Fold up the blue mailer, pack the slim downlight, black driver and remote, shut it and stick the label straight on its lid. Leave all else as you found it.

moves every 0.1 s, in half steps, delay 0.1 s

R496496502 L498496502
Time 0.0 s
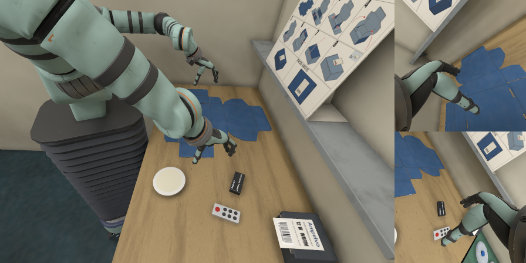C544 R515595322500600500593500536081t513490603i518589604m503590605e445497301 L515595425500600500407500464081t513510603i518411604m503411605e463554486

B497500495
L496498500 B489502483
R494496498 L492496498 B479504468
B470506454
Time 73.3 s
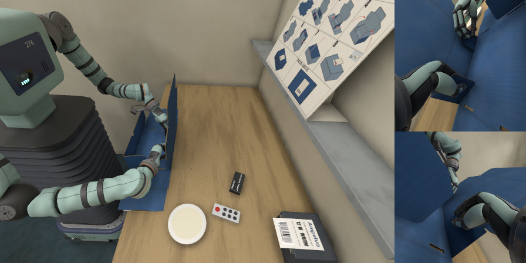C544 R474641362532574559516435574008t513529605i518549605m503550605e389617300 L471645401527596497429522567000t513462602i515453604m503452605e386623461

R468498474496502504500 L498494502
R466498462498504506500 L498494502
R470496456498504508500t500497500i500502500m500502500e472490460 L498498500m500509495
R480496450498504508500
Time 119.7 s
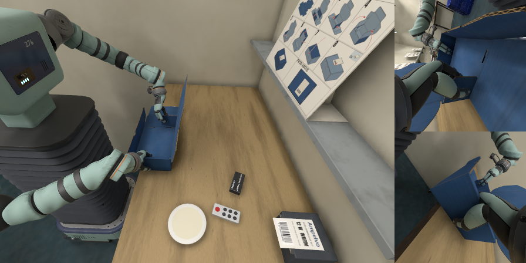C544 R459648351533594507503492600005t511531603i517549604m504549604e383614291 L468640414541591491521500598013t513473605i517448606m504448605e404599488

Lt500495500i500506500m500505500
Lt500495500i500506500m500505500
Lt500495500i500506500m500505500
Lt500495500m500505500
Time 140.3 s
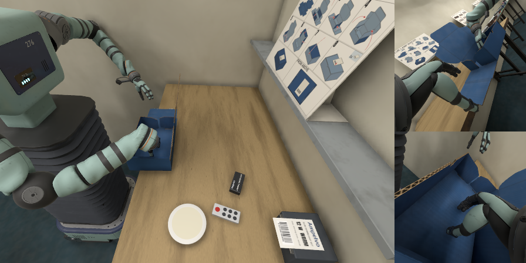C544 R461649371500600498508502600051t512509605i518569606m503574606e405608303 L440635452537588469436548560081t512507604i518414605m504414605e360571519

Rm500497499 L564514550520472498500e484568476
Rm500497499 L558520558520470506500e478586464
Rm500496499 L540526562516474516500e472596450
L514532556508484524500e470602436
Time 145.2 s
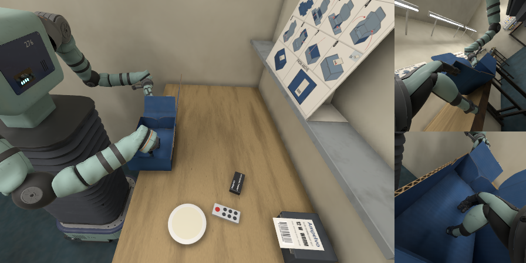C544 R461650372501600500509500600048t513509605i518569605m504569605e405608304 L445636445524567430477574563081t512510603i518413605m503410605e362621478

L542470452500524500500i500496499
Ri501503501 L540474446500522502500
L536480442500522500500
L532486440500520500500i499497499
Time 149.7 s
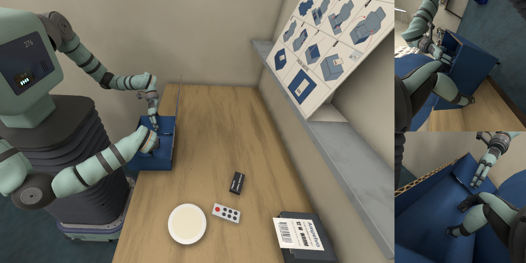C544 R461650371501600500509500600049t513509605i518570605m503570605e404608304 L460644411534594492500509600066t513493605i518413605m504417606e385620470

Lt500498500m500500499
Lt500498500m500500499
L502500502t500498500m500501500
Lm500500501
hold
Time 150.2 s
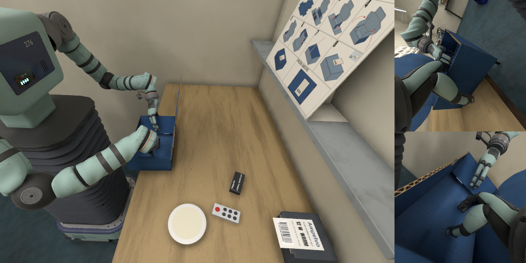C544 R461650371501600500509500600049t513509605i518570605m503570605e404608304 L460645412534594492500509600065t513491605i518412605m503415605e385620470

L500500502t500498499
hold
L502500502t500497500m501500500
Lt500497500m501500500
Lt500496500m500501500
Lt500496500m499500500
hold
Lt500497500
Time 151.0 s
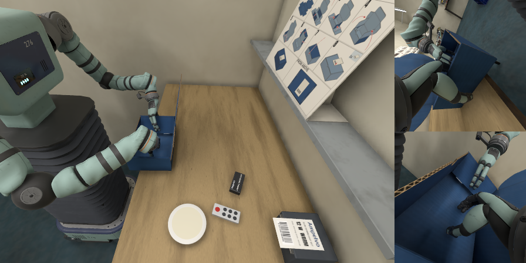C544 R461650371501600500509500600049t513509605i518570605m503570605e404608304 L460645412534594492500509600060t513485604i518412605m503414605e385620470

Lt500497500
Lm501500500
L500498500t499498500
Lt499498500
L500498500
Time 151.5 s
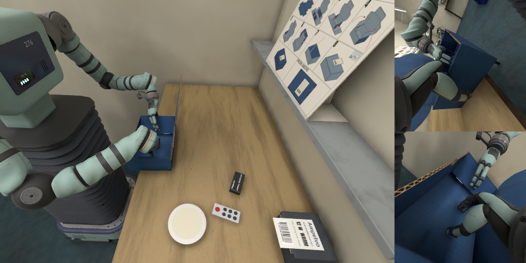C544 R461650371501600500509500600049t513509605i518570605m503570605e404608304 L460644412534594492500509600056t513482604i518412605m504414605e385620470

L502498500t500498500
Rm499506503 L502498500
Ri501501501
Lt500499500
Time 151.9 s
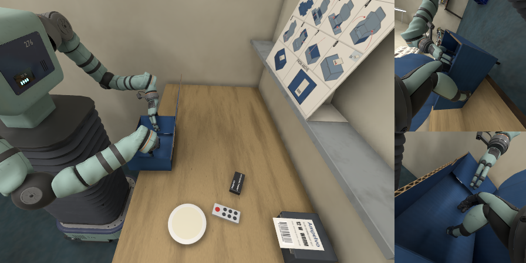C544 R461650371501600500509500600049t513509605i518570605m503570605e404608304 L460644411534594492500509600054t513480604i518412605m504414605e385620470

Lt500499500
Ri501502500m499507502 Lt500498499i500504501m500503500
Lt500497499i500505502
Lt500497499m500503500
Li500505501m500503500
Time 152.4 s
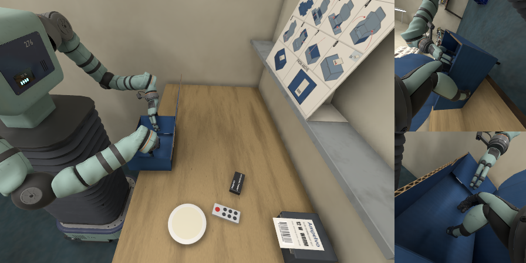C544 R461650371501600500508500600048t512509605i518570606m503570605e404608304 L460644411534594492500509600051t513477604i518413605m504415605e385620470

hold
L500498502t500498500i500504501
Ri501502500 Li500504501m500502500
Rm499507502
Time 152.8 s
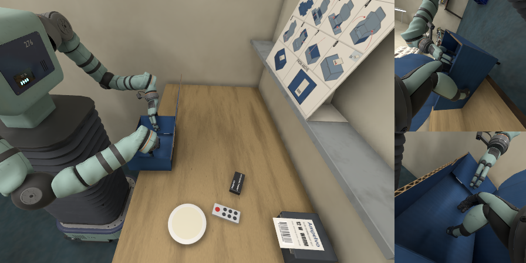C544 R461650371501600500508500600049t512509605i518570605m503570605e404608304 L460644411534594492500509600046t513475603i518415605m504418605e385620470

L502498502t500499500i500504501
Lt500499500i500504501m500502500
L500498502
Rt501500500 Lt500499500
Li500504501
hold
Lt500499500
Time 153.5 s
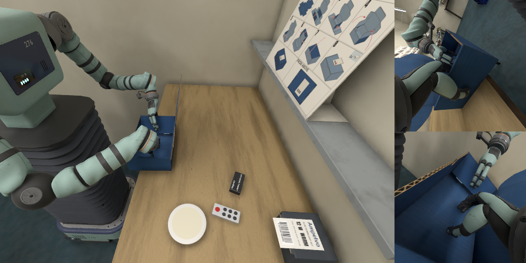C544 R461650371501600500508500600049t513509605i518570605m504570605e404608304 L460644411534594492500509600044t513474603i518416606m504419605e385620470

hold
Li500504501
L502496502m500502501
hold
Lt500498499
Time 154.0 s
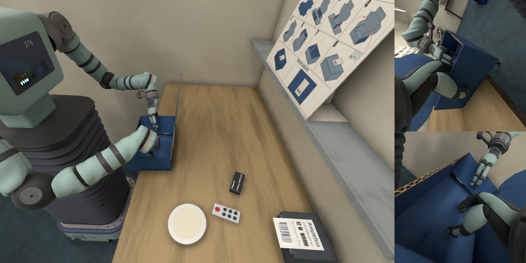C544 R461650371501600500508500600049t513509605i518570605m504570605e404608304 L460644411534594492500509600043t513473604i518417606m504420605e385620470

hold
hold
L500498500t500499500
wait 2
L500498502t500498499i500504500
L500496502
Ri501501500
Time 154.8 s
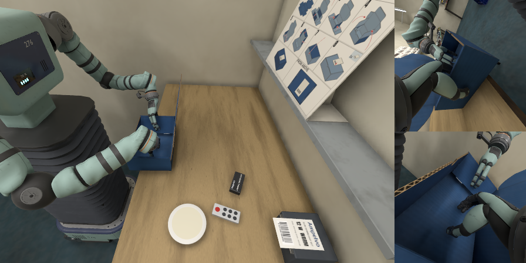C544 R461650371501600500508500600049t513509604i518570605m504570605e404608304 L460643411534594492500509600042t513473603i518418606m504420606e385620470

Rm499508502 Lt500498500
hold
Lt500497500
Lt501496499i500504501m500502499
Lt501495499
Lt501494498i500506501m500502500
L502500502t501493498i500506501m500502500
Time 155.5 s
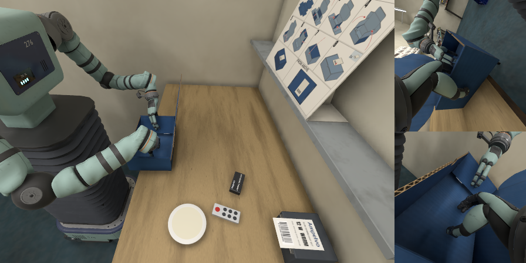C544 R461650371501600500508500600049t513509604i518570605m504570605e404608304 L460643411534594492500509600040t513472603i518419606m504421605e385620471

Lt501493498i499507501m500502500
L502500502t500492498i499507501m500503500
Lt500491497i499507500
Rm498508502 Lt500491497i500507500m500503500
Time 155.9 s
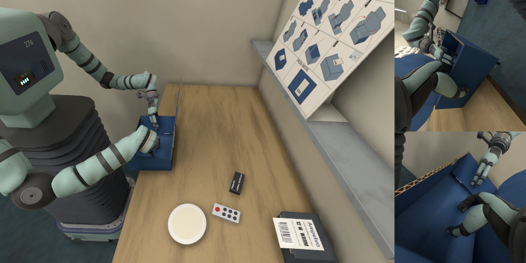C544 R461650371501600500508500600049t513509604i518570605m504570605e404608304 L460643412534594492500509600035t513470603i518422606m504423605e385620471

Lt501490496i500507500m500503500
Lt501488496i500508500m500503500
Lt501487495i500508500m500503499
L500496496t501486495i500508500m500504499
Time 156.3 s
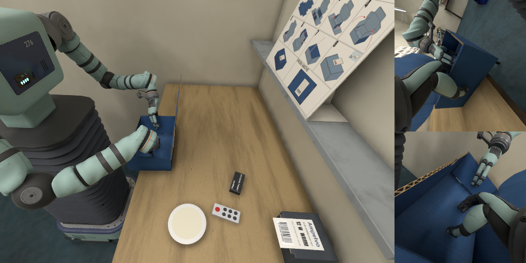C544 R461650371501600500508500600049t513509604i518570605m503570605e404608304 L460643412534594492500509600031t513468602i518425606m504426605e385620471

Lt501485495i500509500m500504500
Rt500501500 Lt501483494i500509500m500504500
L500494494t501481492i500509499m500504500
Rm499509502 Lt502479491i500510499m500504499
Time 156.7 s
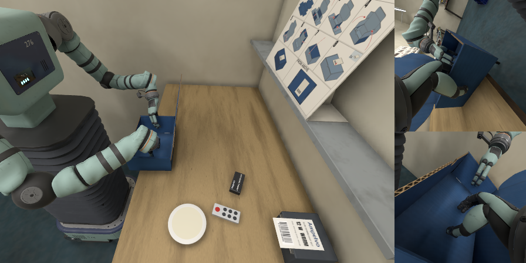C544 R461650372501600500508500600048t513508604i518569605m503569605e404608304 L460643412534594492500509600025t513467603i518430606m504430605e385620471

Lt502477489i500510498m500505499
Ri500502501 L502494492t502475488i500511498m500506499
Ri500503501m498510502 Lt502474487
hold
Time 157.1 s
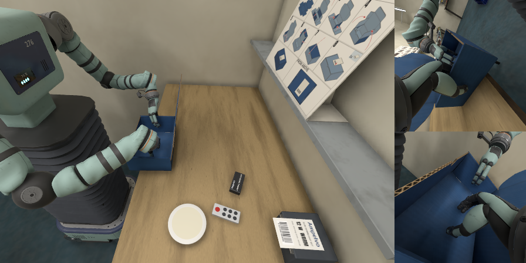C544 R461650372501600500509500600048t513509604i518569605m503569605e404608304 L460643413534594492499509600019t514466603i518435605m504435604e386620471

hold
Rm499510502
Ri501504500
Rm500510502 L500494490
Lt502475488
L500492492t502475487
Rm500511502 Lt502474487e500504492
Ri501505501 Lt502474486
hold
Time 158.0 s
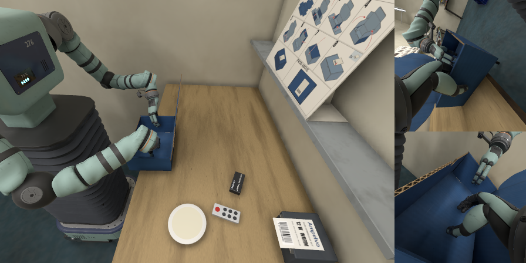C544 R461650372501600500509500600048t513509604i518569605m503570605e404608303 L460643413534594492499508600018t514466604i518435605m504435604e386620471

hold
L500492490
Ri500505500
Lt501474486
Ri500505499m499509501 L500490490
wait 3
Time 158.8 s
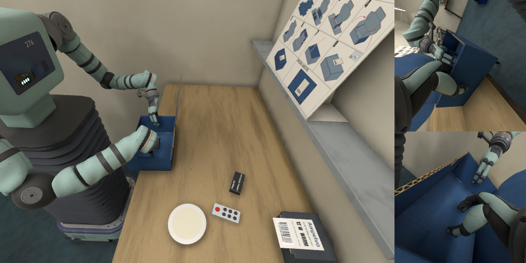C544 R461650371501600500509500600048t513509604i518569605m503570605e404608303 L460643413534594492499508600018t514466604i518435605m504435604e386620470

Rt500499500 L500492492t500478489i500506499m500502499
L500494494t500484493i500504500m500501500
L500498494t500494498i500502500
Rm500509502 Lt500501500i499500500m500499500
Ri500505501m500508503 L502498496t500501500i500499500
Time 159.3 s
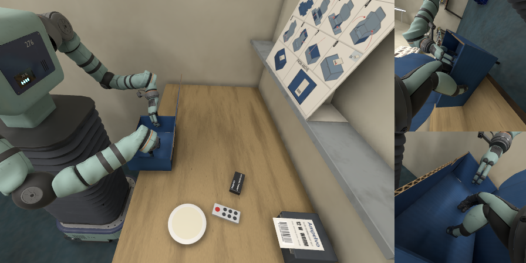C544 R461650371501600499508500600049t513509604i518570605m503571605e404608303 L460643413534594492500509600019t514466604i518434605m504435604e385620470

Lt500501500i500498500m500498500
Lt500500499i500498500m500497500
Ri500504500 Lt500501499i500497500m500496500
Rm500506502 Li500497500m500496500
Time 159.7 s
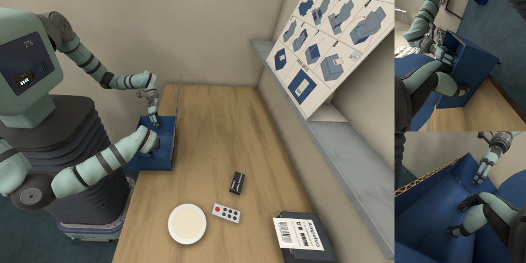C544 R461650371501600500509500600050t513509604i518571606m503572605e404608303 L460643412534594492500509600026t514471605i518431605m504433604e386620470

Ri500503500 L500500500m500498500
Rm500506502 L500502498t499500499
Rm500505502 L500506496
L500506494i501501500m500501500
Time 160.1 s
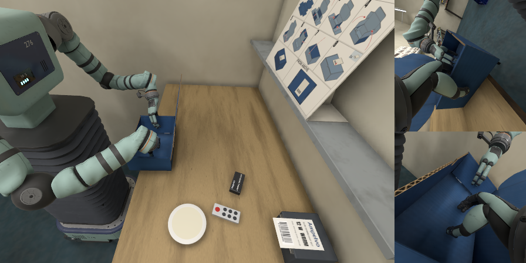C544 R461650371501600500508500600050t513508604i518570606m503571605e404608303 L460643412534594492500509600031t514472604i518428605m504429604e385620470

Rt500501500 L502506494t499505501i500499500m500504501
Rm500505502 L502504496
Lt500502500i499501500m500499501
Ri500503500 Lt501495499i500504500m500499500
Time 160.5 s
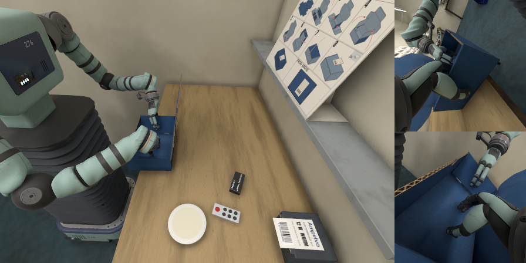C544 R461650371501600500509500600049t513509604i518570606m503571605e404608303 L460644410534594492500509600036t512477604i518427605m504431605e385620469

Rm500504502 Lt502489497i500508500m500501500
Lt502483495i500511499m500504499
Lt503476490i499516498m500508498
L500498498t503476490i499515498m500508499
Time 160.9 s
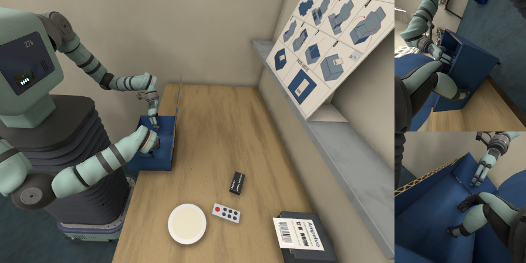C544 R461650371501600500508500600049t513509604i518570605m503571605e404608303 L460645411534594492500509600031t513475604i518432605m504432605e385620469

Lt503475489i500513498m500508499
Lt503475490
Li500511497m500505499
Ri500505500 Lt504475489m500504499
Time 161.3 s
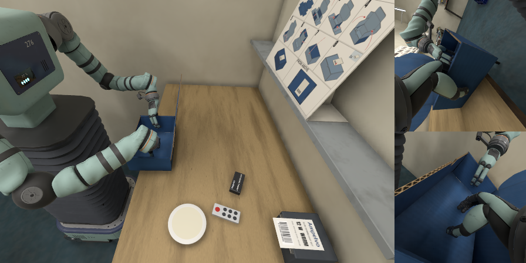C544 R461650372501600500508500600048t513509604i518569605m503570605e404608303 L460645411534594492499509600020t513471603i518439605m504439604e385620469

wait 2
Ri499506500 L500496494i500511498
L500496496
L500496498
L500496500
Rt500499500i500505500 L498496500
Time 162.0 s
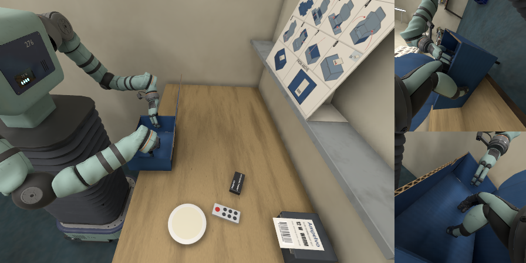C544 R461650372501600500508500600048t513509604i517570605m503570605e404608303 L460645412534594492500509600019t513469603i518438605m504439604e385620470

L498496500
Ri500504500
hold
Lt503478489i499513497m500506498
Ri500503500
hold
L500494500
L500492502
Ri501502500 L500490502t503477489i500515496m500509498
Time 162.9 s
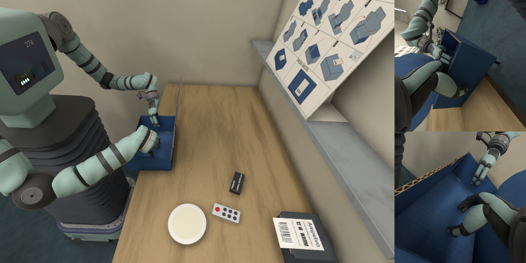C544 R461650372501600500508500600049t513509604i517571605m503570605e404608303 L460645412534594492500509600018t513468603i517437605m504438604e385620470

Rt499498500 L500490504
L498490504
L498488504
Ri500501501m500504503
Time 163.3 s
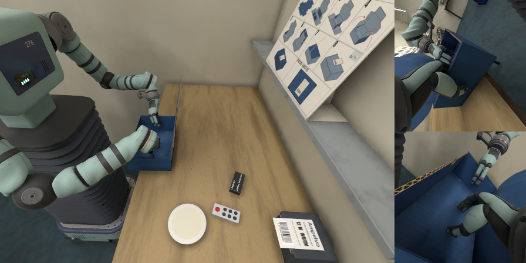C544 R461650372501600500509500600049t513509604i518571605m504570605e404608303 L460644413534594492500509600016t513467603i518438605m504438605e385620471

Lt502479490i499516496m500510497
hold
Rt500501500
Rm499504502
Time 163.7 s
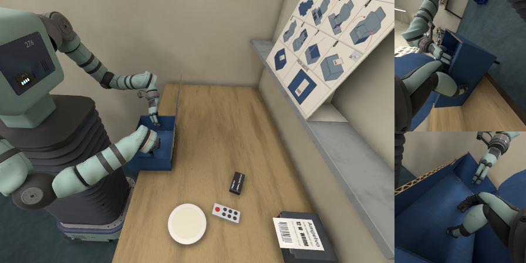C544 R461650372501600500508500600050t512508604i518570606m504570606e404608303 L460644413534594492500509600014t514466603i518440605m504440604e385620471

Ri500501500 Lt501478490m500509497
L498492502
L498490502
Lt501478489i499514496m500509496
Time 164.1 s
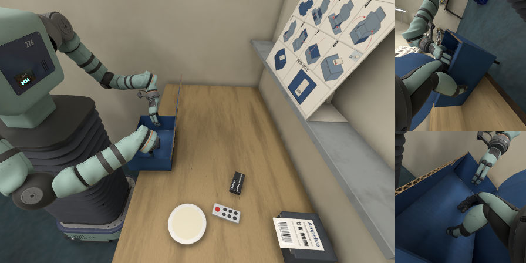C544 R461650372501600500508500600049t512509604i517570606m504570606e404608303 L460644413534594492500509600011t513464603i518441605m504441604e385620471

Ri501501499m499505502 L500488500
L500488502
Lt501479489m500508497
L498490498
